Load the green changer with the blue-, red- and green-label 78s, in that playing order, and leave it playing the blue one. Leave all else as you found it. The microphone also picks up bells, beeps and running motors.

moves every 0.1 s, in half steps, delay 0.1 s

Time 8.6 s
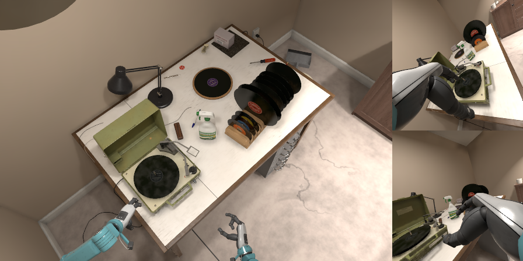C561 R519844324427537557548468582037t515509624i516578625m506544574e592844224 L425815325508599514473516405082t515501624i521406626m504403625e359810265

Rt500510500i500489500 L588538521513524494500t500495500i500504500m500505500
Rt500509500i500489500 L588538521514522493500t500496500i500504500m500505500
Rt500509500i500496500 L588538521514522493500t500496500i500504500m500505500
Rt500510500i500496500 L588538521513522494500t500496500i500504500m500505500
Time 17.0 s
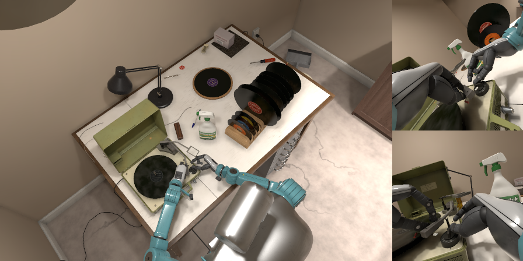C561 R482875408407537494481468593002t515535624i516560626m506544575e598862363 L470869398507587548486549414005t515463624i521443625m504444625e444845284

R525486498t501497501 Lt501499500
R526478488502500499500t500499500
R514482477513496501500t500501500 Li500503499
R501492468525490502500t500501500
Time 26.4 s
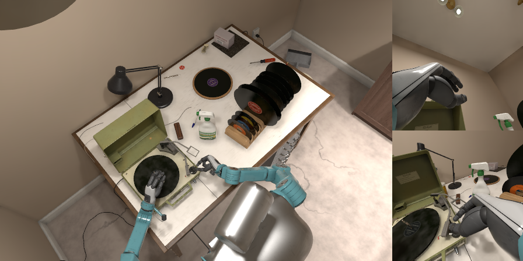C561 R489852395424565496499505600000t515536624i516559625m506543574e591854383 L447823372550499587522597488018t515469624i521437625m504437625e422818266

R500470507543476467500 L464434456545492456500
R499470506543476467500 L465434458544492454500
R499470506540476467500 L467434457540490452500e511522502
R499470506540476467500 L467432457538488452500
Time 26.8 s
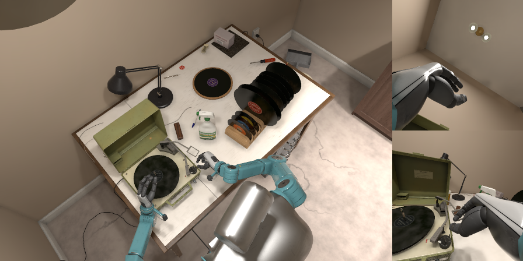C561 R490845397444582509476474594000t515536624i516559625m506543574e584845394 L438805361535452580556580523018t515469624i521437625m504437625e425826265

R498470504543474467500e477456539 L467430457532486450500
R498472504543474467500e479456538 L467428457530484447500
R501472504541476468500e480458532 L469426456527482446500
R501474504540476469500 L469426456523482447500
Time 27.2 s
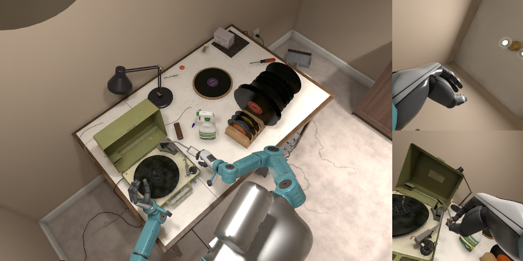C561 R490840399460588525455457578000t515536624i516559625m506543574e581838400 L430791353507429571575551543018t515469624i521437625m504437625e426829265

R499482503529484479500 L469422456519482445500
L469420456515482442500e501496528
R500498500 L469420456512482442500e503494541
L472420456509484444500e514508558
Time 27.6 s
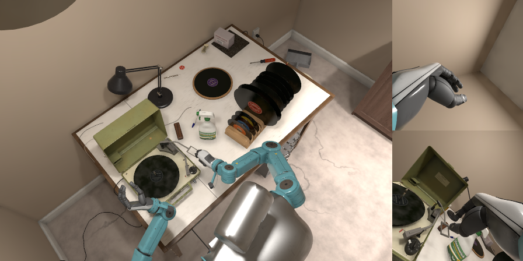C561 R491837400468588537442452566000t515536624i516559625m506543574e578832403 L421772341463428558580507559018t515469624i521437625m504437625e427829270

L480446470504490462500e516514547
L491480487499496484500e510508522
hold
hold
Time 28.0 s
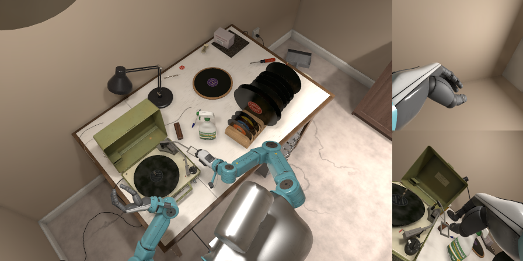C561 R491837400468588536442452566000t515536624i516559625m506543574e578832403 L418765337448435556577492563018t515469624i521437625m504437625e430831276

hold
Rt499496501i499505501m500500502
Rt499484503i499519503m499502517
Rt499467502i502534502m498521540
Rt501463500i504534500m497544547
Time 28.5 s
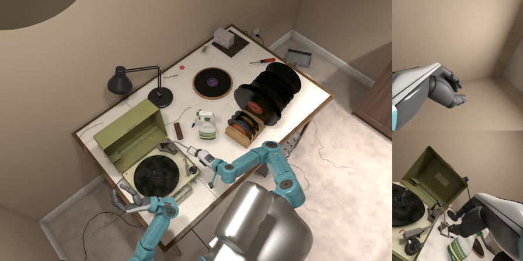C561 R491837400468588536442452566014t515527626i515570627m506543584e578832403 L418765337448435556577492563018t515469624i521437625m504437625e430831276

Rt501466496i504528496m498555534
Ri504517496m500545513
Rm501525501
Rt500496499m501511499
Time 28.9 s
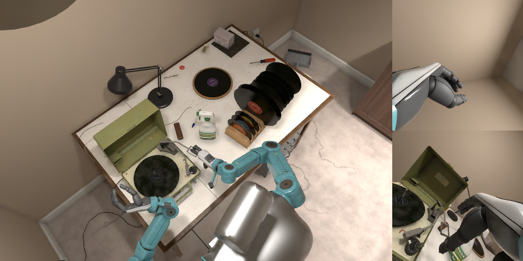C561 R491837400468588536442452566096t515490624i520604625m504599626e578832403 L418765337448435556577492563018t515469624i521437625m504437625e430831276

hold
hold
hold
R507472496503486493500t500502500i500495501m500498500
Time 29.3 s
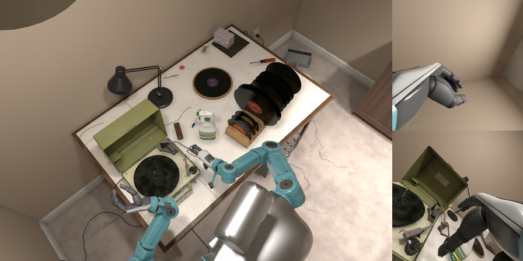C561 R491837400468588536442452566096t515488623i521606624m504606625e578832403 L418765337448435556577492563018t515469624i521437625m504437625e430831276

R512444492507470488500t500507501i500488501m500492500
R515430490510464486500t500512501i500484501m500488500
R515430490509466485500t500516501i500486500m500488500
R513430491507466486500t500514500i500487500m500488500e515438526
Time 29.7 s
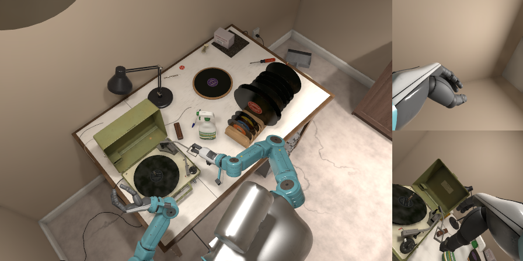C561 R494823398469589534424455548078t515499624i521590625m504595625e581822409 L418765337448435556577492563018t515469624i521437625m504437625e430831276

R513432491508466487500t500513500i500487500m500488500e520438523 L498500501
R515432490508466487500t500513500i500487500m500488500
R513432491509466485500t500513500i500488500m500488500
R513432491509466485500t500511500i500488500m500488500
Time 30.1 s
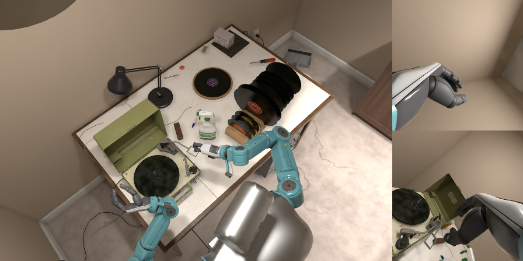C561 R496811396469589533412460527052t515513624i521576625m505583625e584813412 L418765337448435556577492563018t515469624i521437625m504437625e430831276

R513432491507466486500t500510500i500489500m500488500
R513432491507466486500t500509500i500490500m500488500
R515432490508466487500t500509500i500495500m500488500
R514432488508466487500t500509500i500496500m500495500
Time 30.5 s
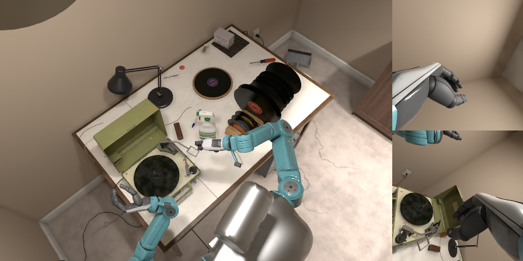C561 R499796394471591531405469501026t515525624i521563625m505568625e585801415 L418765337448435556577492563018t515469624i521437625m504437625e430831276

R515432490507466486500t500503500m500495500
R513432491507466486500t500504500
R513432491510466486500t500502499i500498499
R513430491510466486500t500508498i500494499m500497499
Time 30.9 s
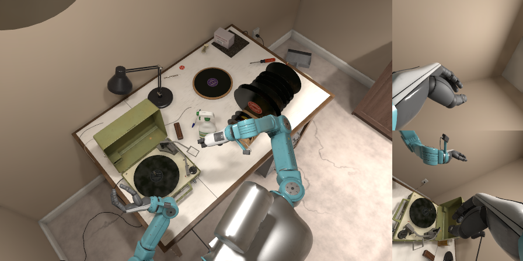C561 R502781392472592529405479475016t515531624i521561625m505562625e581792415 L418765337448435556577492563018t515469624i521437625m504437625e430831276

R513430491509466485500t500501500i500499500m500499500
R512432490507466486500t500505499i500498499m500498499
R512434490508466487500t500498501i500503501m500501500e475440488
R515434490510466486500i500503501e491428482
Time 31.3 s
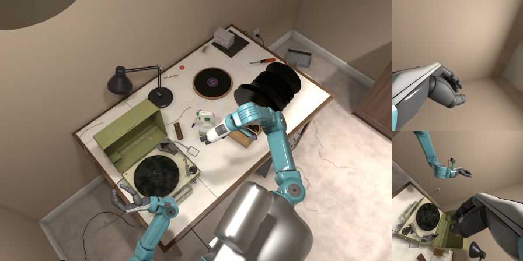C561 R506764389475592528415493448008t516535623i521558624m505560625e573777413 L418765337448435556577492563018t515469624i521437625m504437625e429831276

R515432490510466486500e497422478
R514430488508466487500e496418472
R513438491508468487500e495428470
R507460496506480491500e496456479
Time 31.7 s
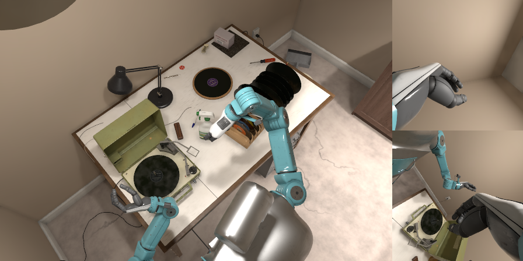C561 R509750387477593529431505428012t515533624i521561626m505561625e572760407 L418765337448435556577492563018t515469624i521437625m504437625e430831276

Re499482491
hold
hold
R500500500
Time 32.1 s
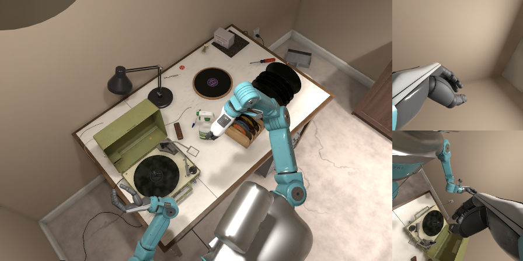C561 R509748387478593529433507426013t515533624i521561626m505561625e572758406 L418765337448435556577492563018t515469624i521437625m504437625e430831276

B500497500
B501491500
B501483500
B502476500
B502469500
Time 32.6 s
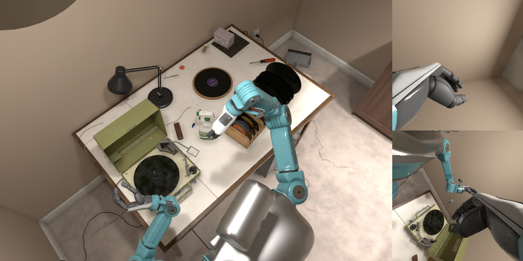C561 R512748390478593529433507426013t515533624i521561626m505561625e575758409 L420765340448435556577492563018t515469624i521437625m504437625e432831279

B503463500
B503458501
B503453501
B504448501
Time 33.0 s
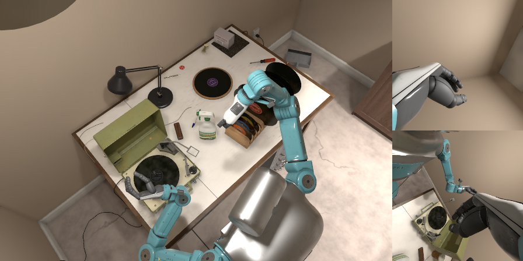C561 R525748403478593529433507426013t515533624i521561626m505561625e590758424 L433765353448435556577492563018t515469624i521437625m504437625e448831294

B504443500
B504439500
B505436501
B505434501
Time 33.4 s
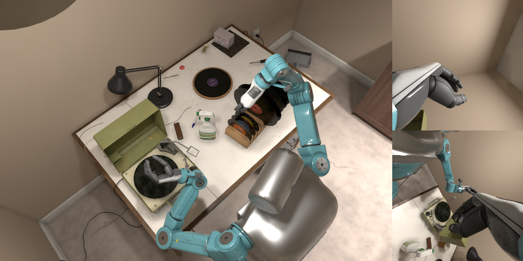C561 R541748419478593529433507426013t515533624i521561626m505561625e604758438 L449765369448435555577492563018t515469624i521437625m504437625e462831308

B505432501
B505431501
B505431500
B505431500
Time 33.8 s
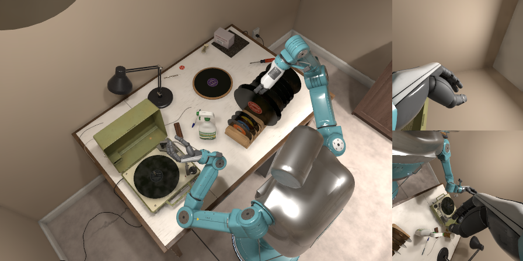C561 R565748444477593529433507426013t515533624i521561626m505561625e630758466 L474765393448435555577492563018t515469624i521437625m504437625e488831335

B505431501
B505433501
B505436501
B505439501
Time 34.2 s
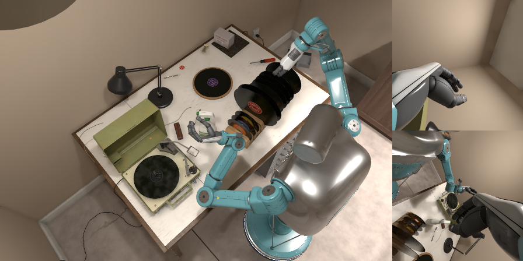C561 R584748463477593529433507426013t515533624i521561626m505561625e646758483 L492765412448435555577492563018t515469624i521437625m504437625e505831351

B504442500
B504446500
B503450501
B503455501
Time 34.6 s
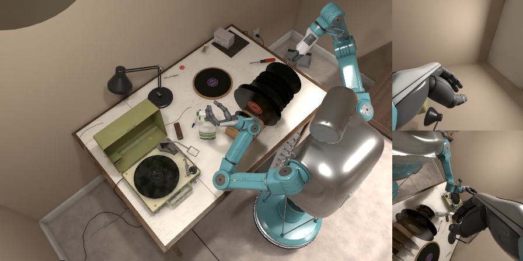C561 R604748484477593529434507426013t515533624i521561626m505561625e668758505 L513765433448435555577492563018t515469624i521437625m504437625e527831374

B503462500
B503468500
B502474500
B501480500
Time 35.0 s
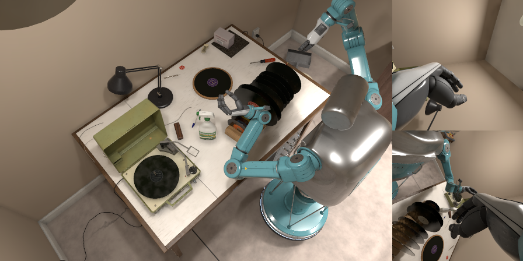C561 R614748495477593529434507425013t515533624i521561626m505561625e677758514 L523765444448435555577492564018t515469624i521437625m504437625e536831383

B501487500
B500494500
hold
hold
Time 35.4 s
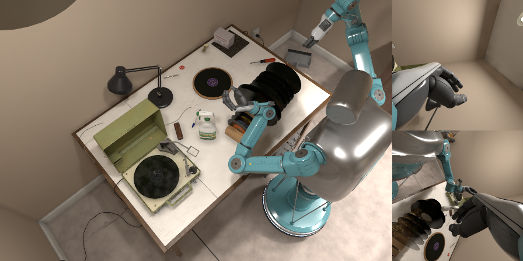C561 R619748499477593529434507425013t515533624i521561626m505561625e681758519 L528765449448435555577492564018t515469624i521437625m504437625e540831387

hold
hold
hold
hold
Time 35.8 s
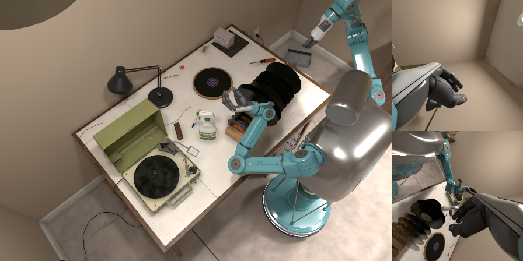C561 R619748499477593529434507426013t515533624i521561626m505561625e681758519 L527765448448435555577492564018t515469624i521437625m504437625e540831387

hold
R498506501e489512502 L499506503e513524506
R498520504e476532506 L499520503e531564515
R496536505e468552509 L497538502e542594520
R498550504499500498500e467562512 L497550502e545604521
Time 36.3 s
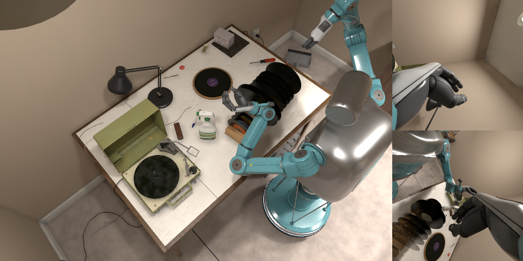C561 R618750499477593529434507425013t515533624i521561626m505561625e679761520 L528767448448435555577492563018t515469624i521437625m504437625e543837388

R498556501e469566515 L498556501500500500500e548602519
R500550500e474558512 L500550500e538586518
R500544500e478550510 L500544500e529574519
R500540500e480546510 L500540500e526570521
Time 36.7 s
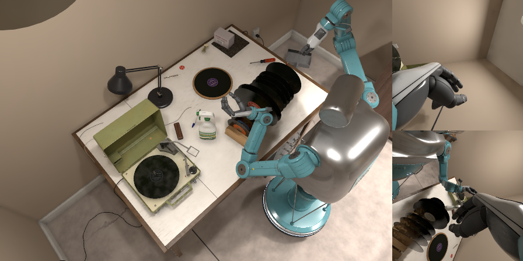C561 R618762500478593528434507425013t515533624i521561626m505561625e672777523 L527779449448435556577492563018t515469624i521437625m504437625e554862393

R500542500e482546509 L502542499e529570522
R501540497e485544510 L502540499e530568524
R502536496e489538509 L503534498e532566527
R504524495e492526505 L503524498e528558536
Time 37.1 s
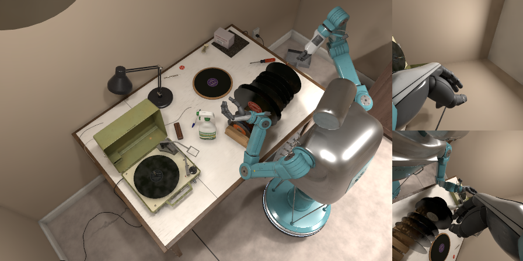C561 R618771500478593528434507425013t515533624i521561626m505561625e668787525 L527788449448435556577492563018t515469624i521437625m504437625e560877398

R505508497501500502500 L503508498e527536527
L501500497e518512512
L502498496
hold
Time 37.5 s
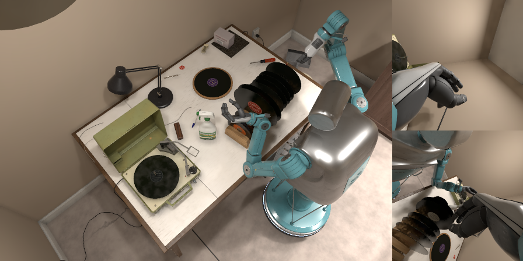C561 R619773499477593529434507426013t515533624i521561626m505561625e668788525 L528790448448435555577492563018t515469624i521437625m504437625e564881402

R497504502
R497508502
R487538513502498503500e525524517
R475572528505496508500e556544531
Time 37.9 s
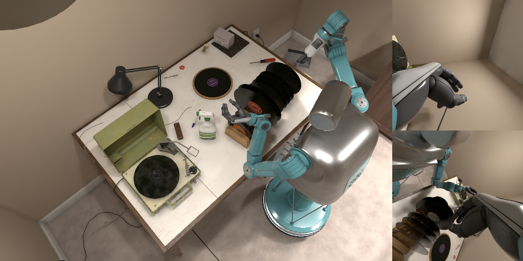C561 R618774499476593529434507425013t515533624i521561626m505561625e670790527 L528790448448435555577492563018t515469624i521437625m504437625e564881402

R471590536505496511500e568556532
R470592534503496512500e555562526
R469590532505496511500
R468590535505496511500
